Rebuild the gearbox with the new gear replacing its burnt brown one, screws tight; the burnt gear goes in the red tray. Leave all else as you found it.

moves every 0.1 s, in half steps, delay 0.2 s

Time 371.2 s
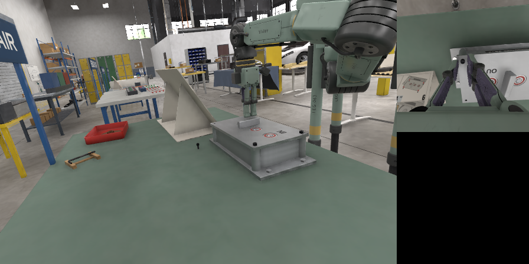C518 R538547440500600499535499406018e580494360

R506500496500382500500e507498498
R505500497500382500500e507496498
R506500500500380500500e506492500
R506500502500382500500e508488503
R506500502500382500500e504494501
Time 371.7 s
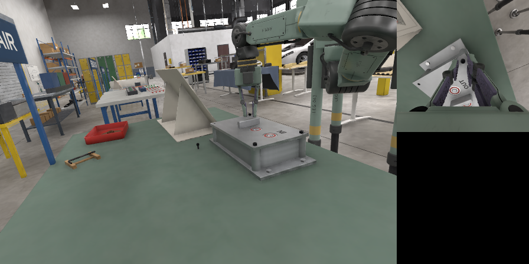C518 R539547439500600500598500479018e583493359

R505500504500380500500e494508498
R505500504500382500500e496504499
R504500506500382500500e501492503
R502500507500382500500e499494502
R500500506500382500500e492508499
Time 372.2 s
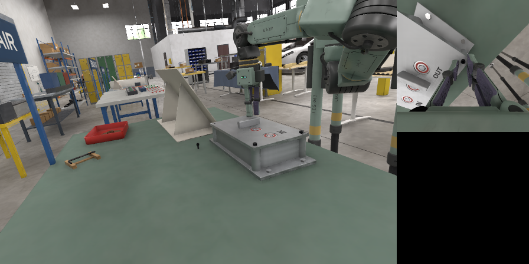C518 R541547439500600499560500580018e583492360

R498500506502382501500e487516500
R498500506500380500500e493502502
R496500505500380500500e494498504
R496500505500382500500e493504502
R495500503500384500500e497496503
